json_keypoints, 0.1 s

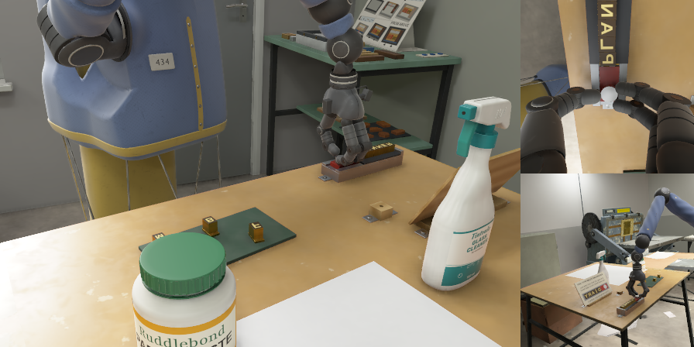R 609 126 45, 1 9 -100, 95 -30 -2, 19, tips 0 -21 159, 15 21 160, -15 20 160. Base. Camera 1165 -745 456, -62 67 -41, 72 69 2
{"arm": {"points": [607.4, 115.3, 164.7, 589.8, 131.8, 45.5, 627.3, 120.0, 44.8], "thumb": [0.0, -21.1, 158.5], "index": [15.2, 21.3, 160.4], "middle": [-15.2, 20.1, 160.3]}, "base": [0.0, 0.0, 0.000]}

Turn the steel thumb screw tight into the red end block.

{"arm": {"points": [607.0, 115.9, 164.5, 592.1, 136.2, 45.7, 624.5, 117.6, 44.3], "thumb": [0.0, -18.1, 158.5], "index": [15.2, 21.2, 160.1], "middle": [-15.2, 21.2, 160.5]}, "base": [-0.1, 0.0, 0.000]}
